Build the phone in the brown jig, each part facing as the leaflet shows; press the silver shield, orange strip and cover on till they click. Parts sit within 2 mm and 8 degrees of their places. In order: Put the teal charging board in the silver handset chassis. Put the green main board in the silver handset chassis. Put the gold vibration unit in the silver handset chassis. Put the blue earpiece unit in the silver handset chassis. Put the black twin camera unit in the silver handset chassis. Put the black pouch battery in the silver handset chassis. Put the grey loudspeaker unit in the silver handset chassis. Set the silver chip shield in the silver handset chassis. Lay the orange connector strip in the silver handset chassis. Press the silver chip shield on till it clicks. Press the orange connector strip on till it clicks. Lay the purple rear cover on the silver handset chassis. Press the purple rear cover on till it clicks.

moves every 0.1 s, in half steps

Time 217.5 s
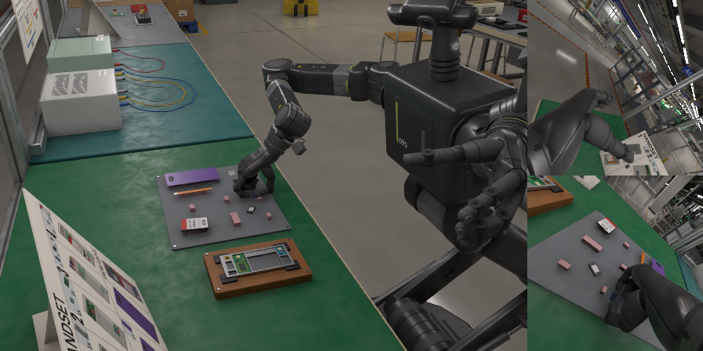C528 R493665525500600500404500472012t517527606i518566607m506543574r490540566l479539559e511612612 L549569373404515476475489596096t515512623i521394624m504394625r487393622l472396602e633619386

hold
hold
Rt500503500i500498500
Rt500505500i500496500
Ri500496501
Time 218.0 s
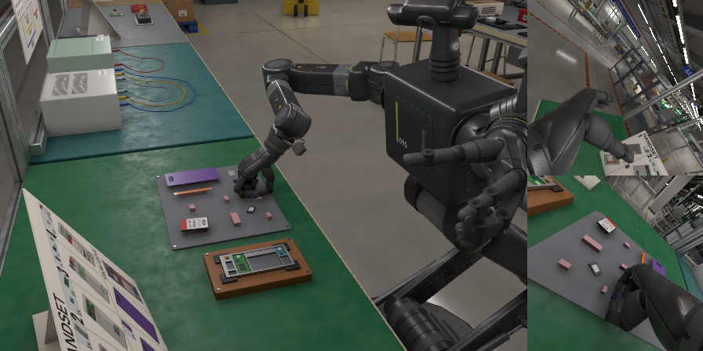C528 R493665525500600500404500472008t518531606i518564607m506543574r490540566l479539559e511612612 L549569373404515476475489596096t515512623i521394624m504394625r487393622l472396602e633620386

Ri500496501
Ri500495500
Rt500501500i501495500
Ri500497500
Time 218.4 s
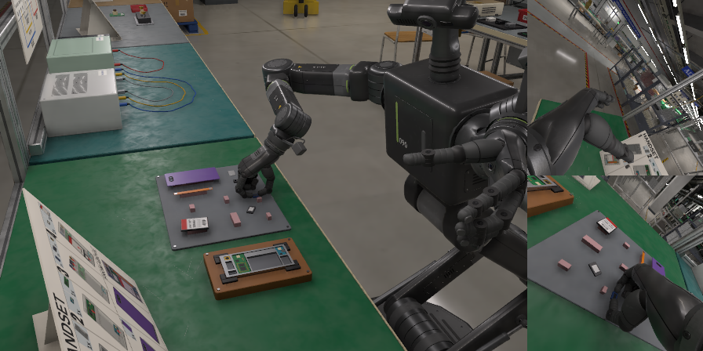C528 R493665525500600500404500472004t517532607i518559608m506543574r490540566l479539559e511612612 L549569373404515476475489596096t515512623i521394624m504394625r487393622l472396602e633620386

Rt500500499i500499499m500500499r500500499l500500499
Rt500501499i500499499m500500497r500500497l500500498
Rt501503499i501497499l500500497
Rm500500497r500500497
R500494503t500503499m500500497r500500497l501501498
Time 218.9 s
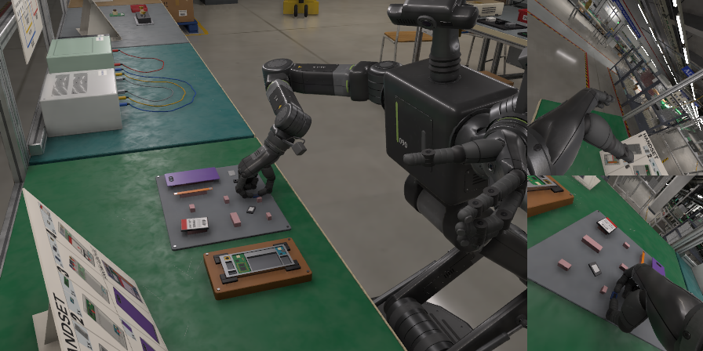C528 R493665525500600500404500472004t518533606i519559608m507543571r491540563l479539557e511612612 L549569373404515476475489596096t515512623i521394624m504394625r487393622l472396602e633620386

R500490503m500500497l500501498
R500480503r499501498
R501474501
R500466500
